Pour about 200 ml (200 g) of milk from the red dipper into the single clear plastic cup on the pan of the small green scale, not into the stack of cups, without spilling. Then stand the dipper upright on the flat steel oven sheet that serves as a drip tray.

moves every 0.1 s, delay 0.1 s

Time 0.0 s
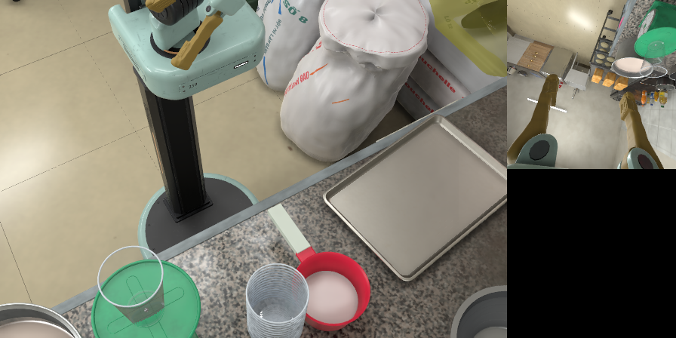C557 R464655411429567478539512409100e468625457

hold
R502504499499501499500
R506510497498503497496
R512519494497506493500
R517528491496509490492
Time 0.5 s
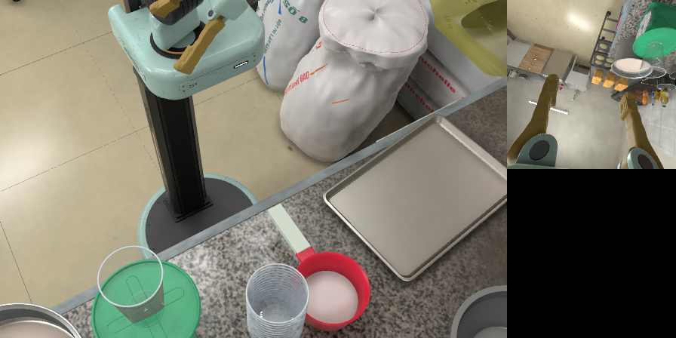C557 R466658410430568479536509407097e469626456

R523537488494513487500
R529545486492515484495
R533551485491517481500
R535554484491518480495
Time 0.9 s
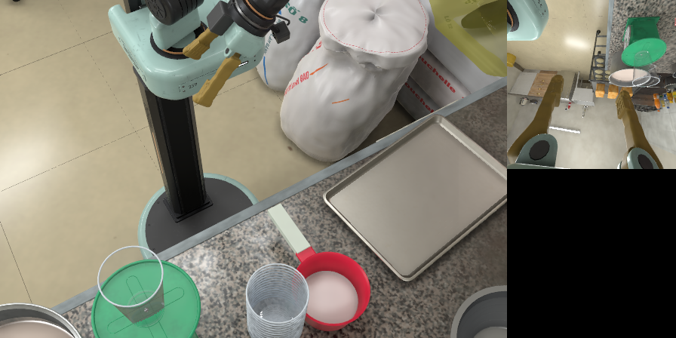C557 R478678404443581485514492401087e475628449

R535555484491519480500
R536555484491519480495
R536555483491519479500
R536554483491520479495
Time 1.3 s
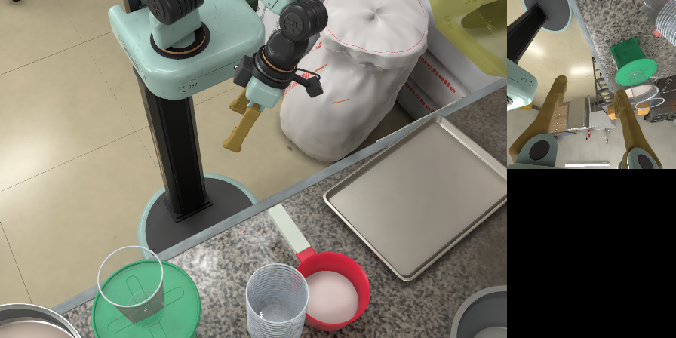C557 R491698398459591488487481403077e480632443

R535554483491520479500
R535555483491520479496
R533555483491521479500
R532555483491521479497
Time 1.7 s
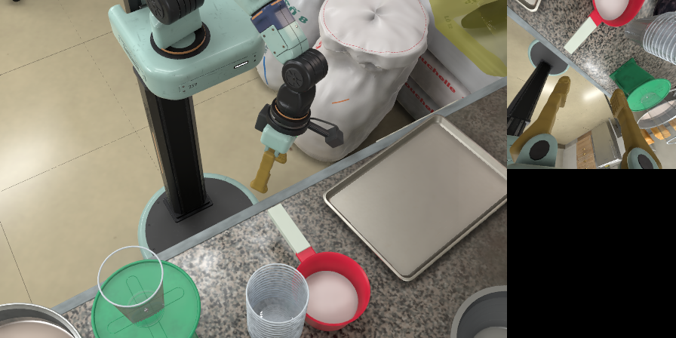C557 R505722391482597485453478415068e486639435

R529555485492521478500
R525555486493520478500
R518549488494518480500
R512541491496515483500
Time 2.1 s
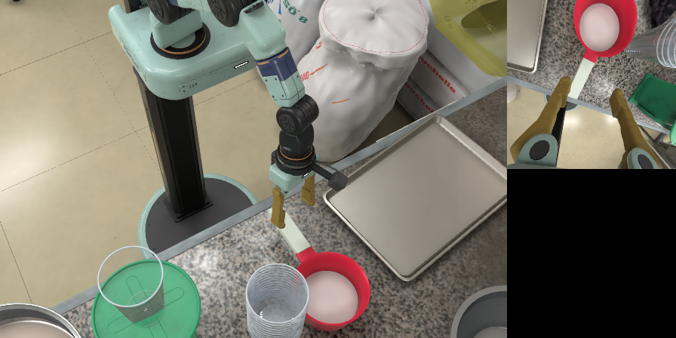C557 R517748384506597476422490438065e491653425

R507530495497511487500
R504520497498508492500
R502511499499504495500
R501505499
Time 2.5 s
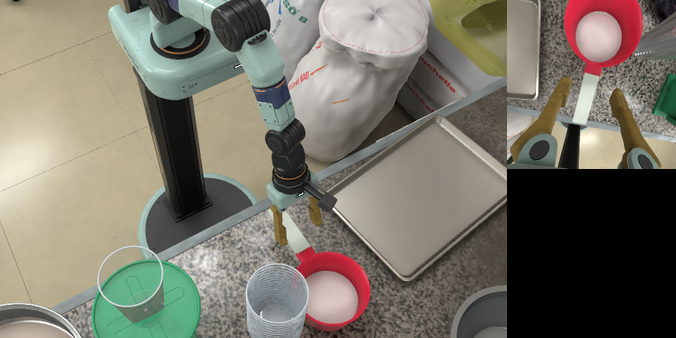C557 R519757383515595473414499448065e492659422

hold
hold
R500501500500500500497
R501509500
R502518499500500500493
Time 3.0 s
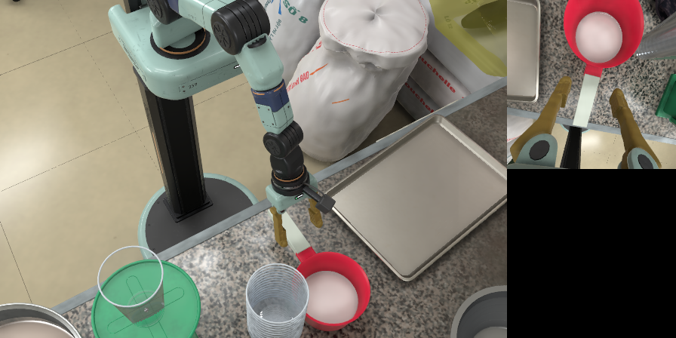C557 R519758382516595472414500449065e492661422

R503528497
R504533495500499500496
R505532492
R506526490499500499496
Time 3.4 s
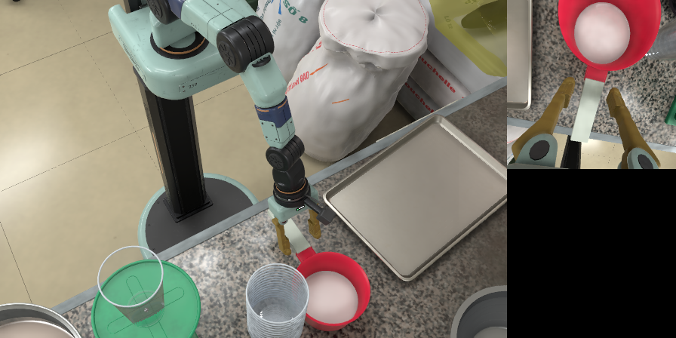C557 R520770381516595473415500448054e494674419

R507517488
R508509486500500500496
R508504487500500500500
R506501490
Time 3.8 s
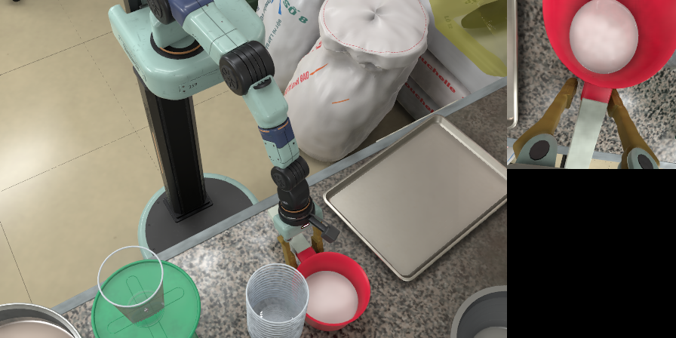C557 R523777377516595472414500448046e494681419

R503500495
hold
hold
R500500500500500500460
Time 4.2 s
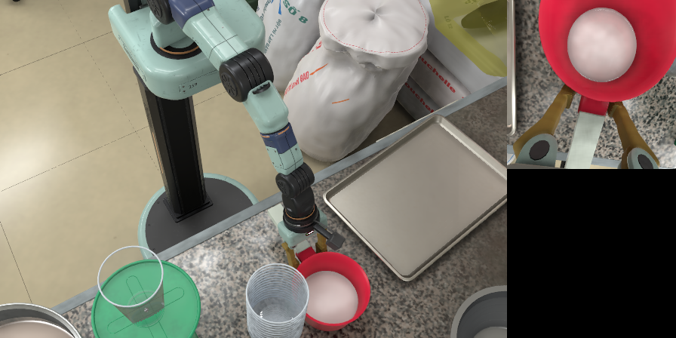C557 R525777374517595472414500448046e494685419

R500500499500500500460
R500500499500500500460
R500500500
hold
R500500500500500500466
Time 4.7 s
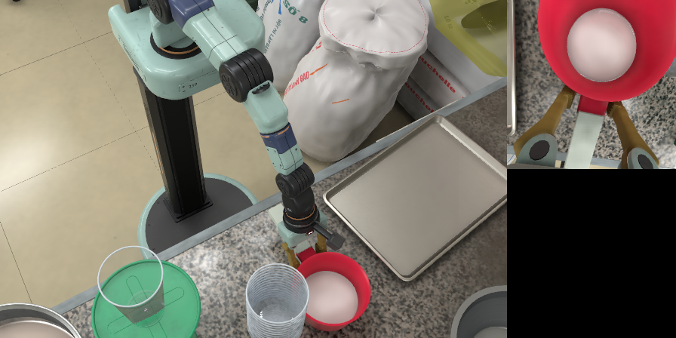C557 R525777374517595472414500448028e494685419

hold
hold
hold
hold
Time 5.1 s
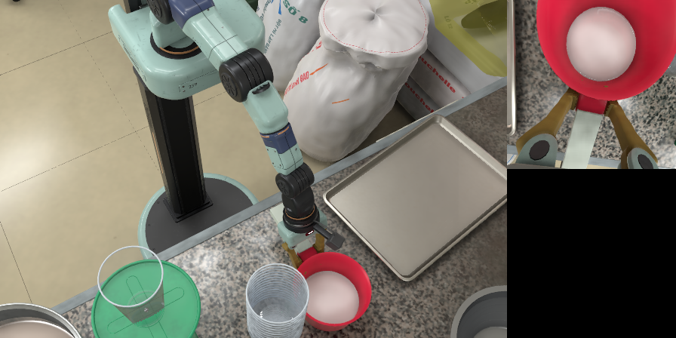C557 R525777374517595472414500448027e494685419

hold
hold
R502493501
R503484502501500501500
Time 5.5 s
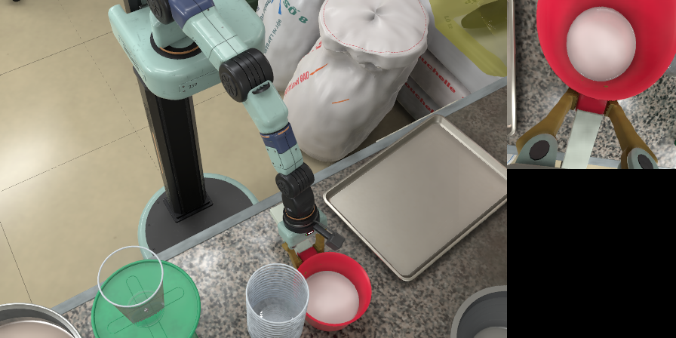C557 R525777374517595472414500448027e494685419

R506473503
R507464505500500501500
R508455505500501501500
R510448504500502501500
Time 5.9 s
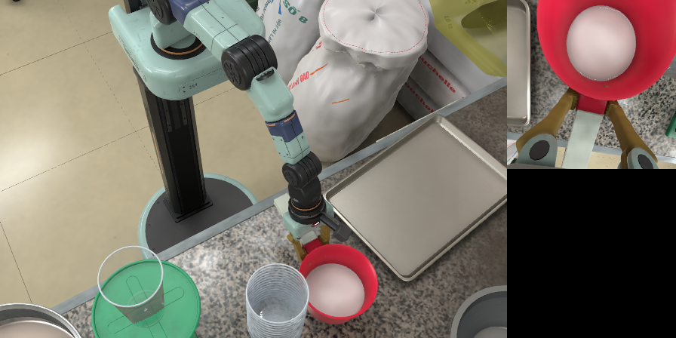C557 R527765376514596474414499449027e495672421

R510444502499502501500
R508443501498503500500
R507443500498504499500
R505443499498504499500
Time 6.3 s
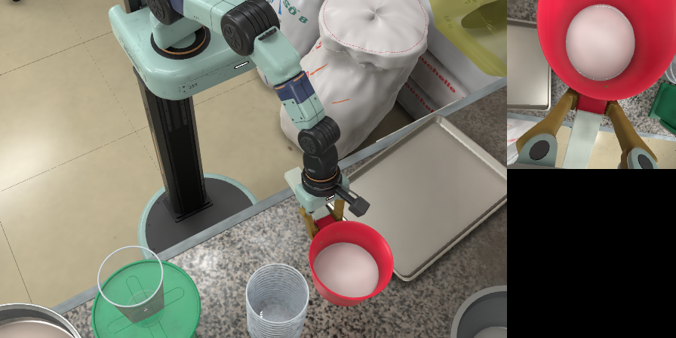C557 R531742377512595473412497452027e495657426

R503443497497505499500
R501443496497505499500
R497443494497506499500
R492443492496507498500
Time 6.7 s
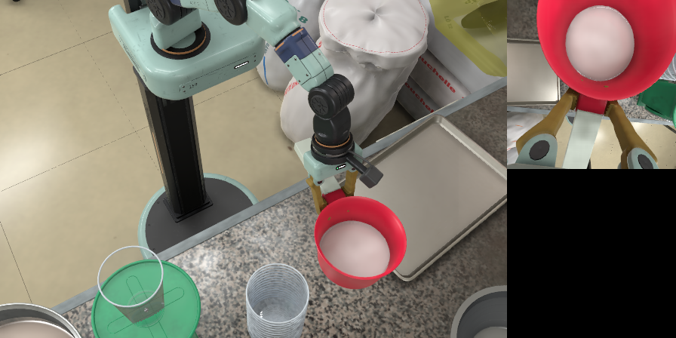C557 R532721376510595470409497458027e492650429

R485446489497509496500
R478450486498511495500
R469458482499513494500
R462465478500515492500
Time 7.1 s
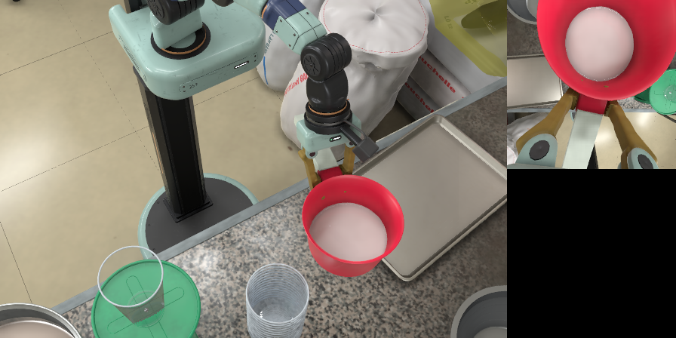C557 R526699372510594467405500470027e487643431

R457474476501516491500
R455481476502517490500
R455486477501517489500
R455489478500516489500
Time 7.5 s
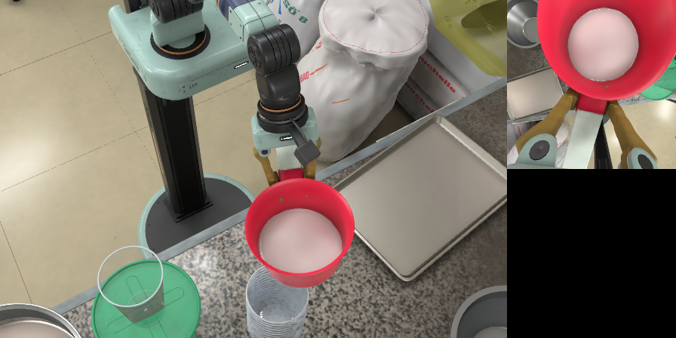C557 R509688363515593467401513492027e478640428

R456491479499515489500
R458493481499514489500
R464494484498512490500
R470495487498511492500
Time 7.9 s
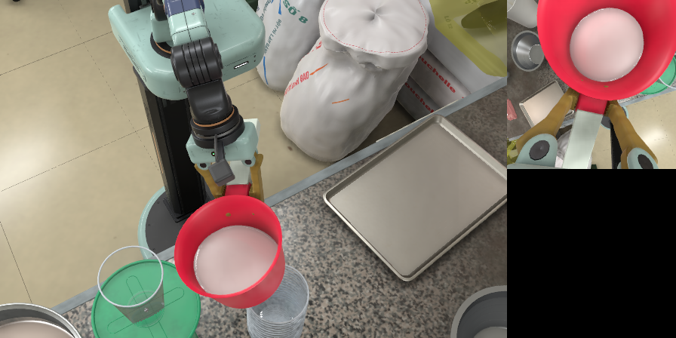C557 R491685355524590464405530513027e468640425

R479496490498508494500
R486497494498505496500
R493497497
R498498499499501500500
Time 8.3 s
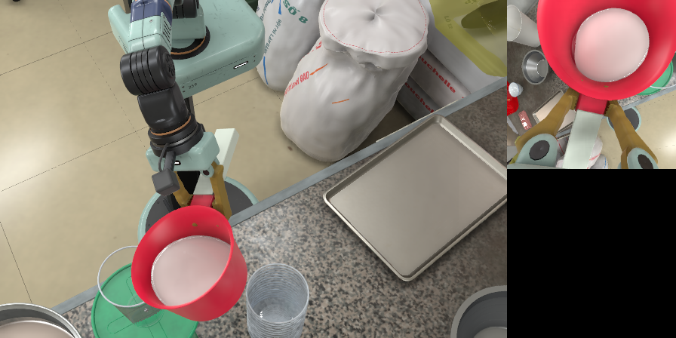C557 R481684350528587460411540523027e462640425

hold
hold
hold
R498499500496499499500
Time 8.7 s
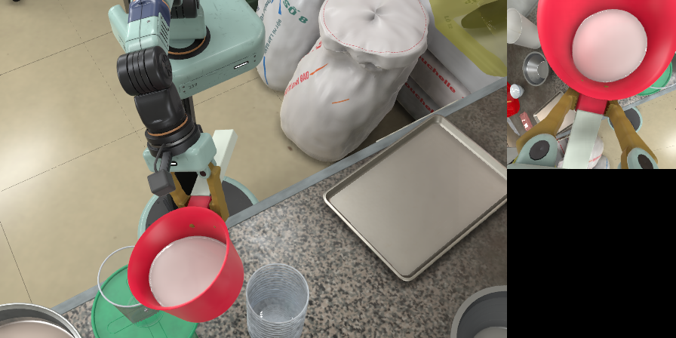C557 R481684350528587460411540524027e462640424

R496501500494499497500
R493500502495500494500
R491499504497500492500
R488499504498500492500
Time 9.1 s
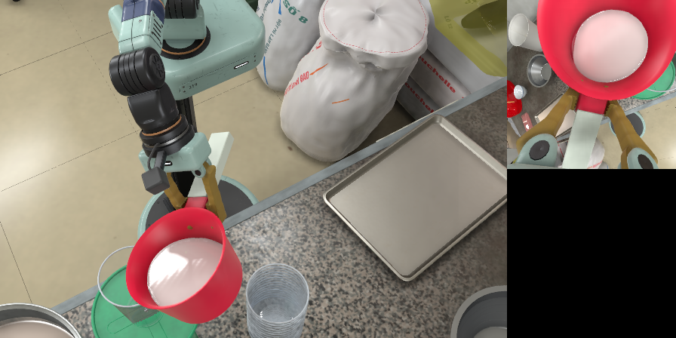C557 R480685350533583456413545521027e461638427

R487499504497501492500
R487499503497501492500
R488499503497500492500
R491501503497500491500
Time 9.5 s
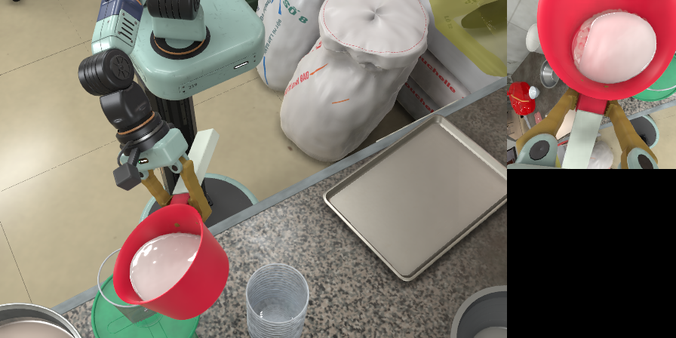C557 R474685351544576453421558519027e455636430

R493501503497501491500
R496501502498501492500
R499501501498500493500
R500502500497500493500
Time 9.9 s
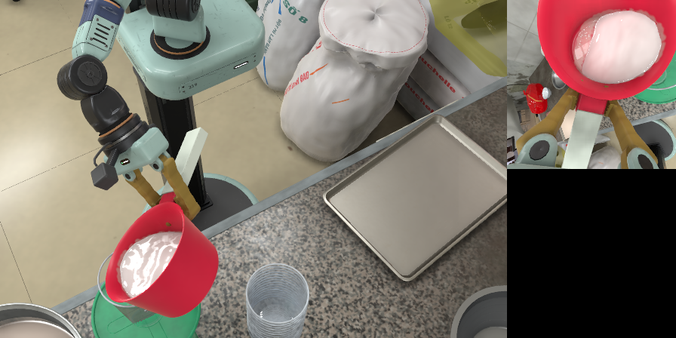C557 R472686352554568450429568517027e452636430

R501502500497500493500
R501501500497500493500
R501500501498501494500
R500500501498501495500
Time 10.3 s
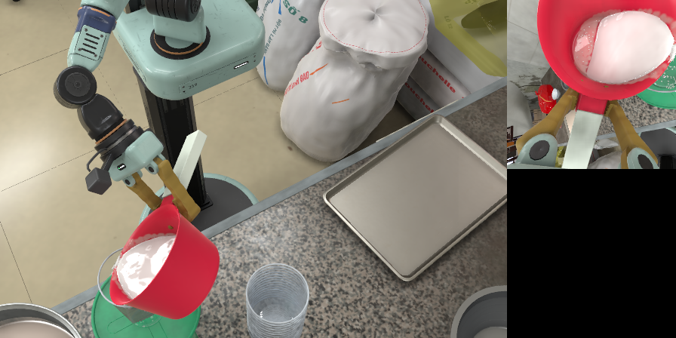C557 R472687352560561448436575515027e451637430

R499499501498500495500
R498499501498500495500
R497499500498500496500
R498499501498500496500
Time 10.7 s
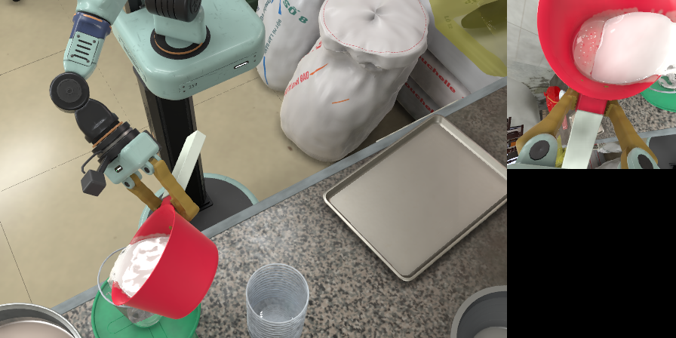C557 R472687352564555447442580514027e449638429

R498498501498500496500
R498499501498500496500
R498499501498500495500
R498499501498500495500
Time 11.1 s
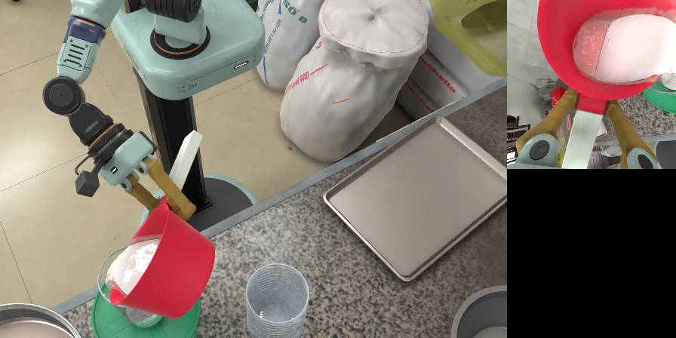C557 R471687352568550446447584512027e448639429

R497499501499500496500
R498499501499500496500
R498499501498500495500
R498499501498500495500
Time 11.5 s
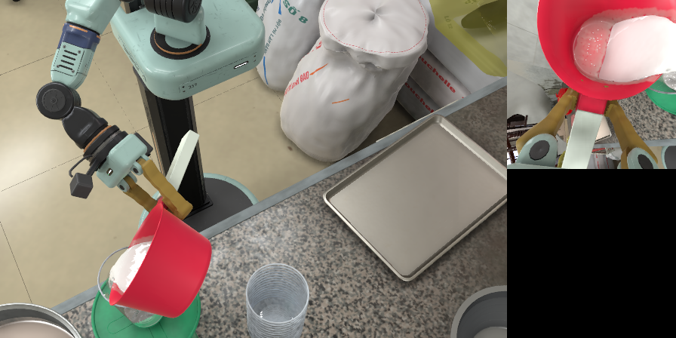C557 R470687352571544445454588510027e446640428

R497499501498500496500
R498499501498500496500
R498499501499500496500
R498499501499500497500
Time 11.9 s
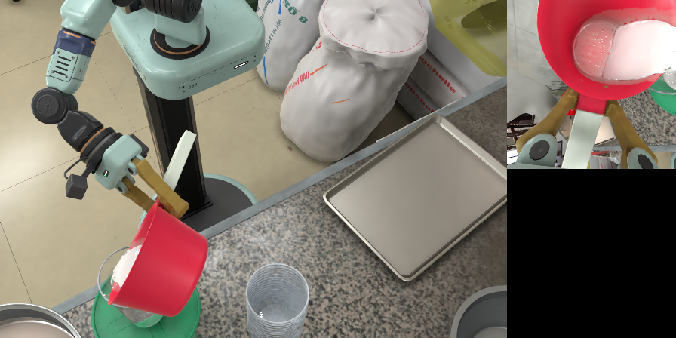C557 R469687353574537444460591508027e444641427

hold
R498500501
R498500501500500501500
R499499500502500506500
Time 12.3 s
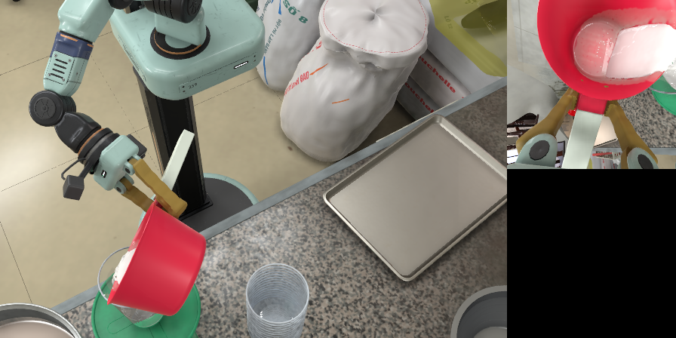C557 R469687353575536444462592508027e444642427

R502498500503500512500
R505498500503500516500
R506498499504500518500
R506498499504499518500
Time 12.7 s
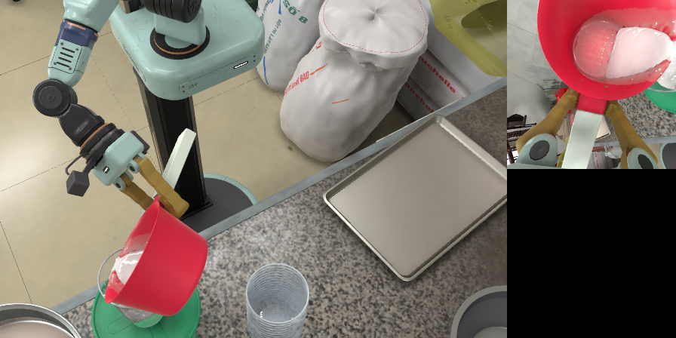C557 R469687353568549446449585512027e447639429

R505497499504499517500
R504496499503500516500
R503496499502500515500
R502497500501500509500
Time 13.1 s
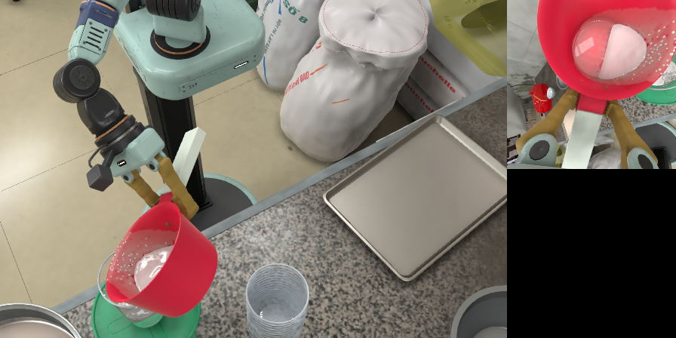C557 R471686352553569450429568517027e453636430

R500498500
hold
hold
R500499500500500500500
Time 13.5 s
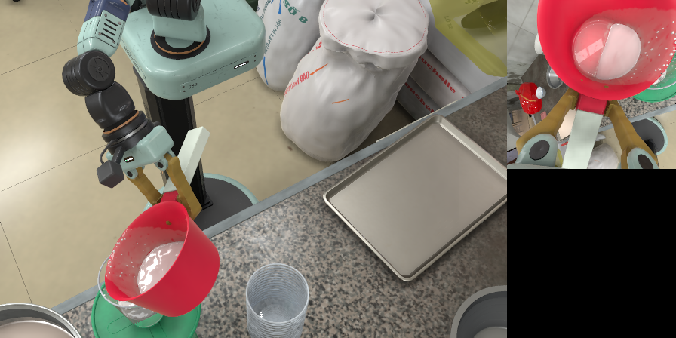C557 R472685352547573451423562518027e454636431

hold
hold
hold
hold
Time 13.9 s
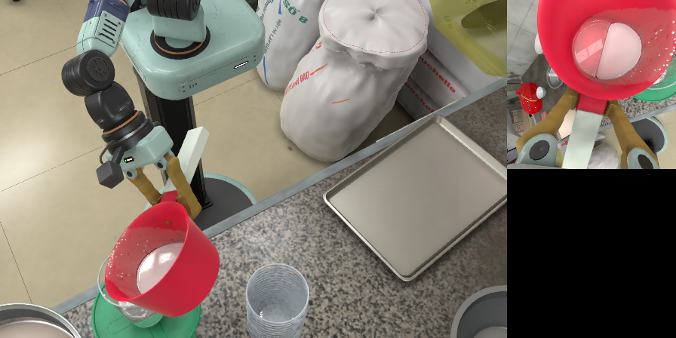C557 R472685352547573451423562518027e454636430

hold
hold
hold
R504501504500498503500
